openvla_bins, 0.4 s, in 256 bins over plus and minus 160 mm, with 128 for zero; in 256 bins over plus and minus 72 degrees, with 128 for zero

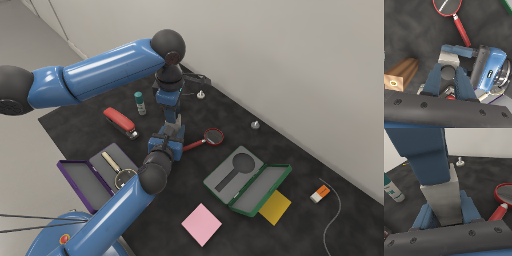R -58 2 711, 18 -55 81, 98 18 -10, 44. L -57 -40 643, -3 58 81, -25 79 -57, 28. Base. Camera 619, 3 -58 -82

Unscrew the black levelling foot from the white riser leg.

128 128 128 128 128 128 93 128 129 128 129 109 100 0 128 128 128
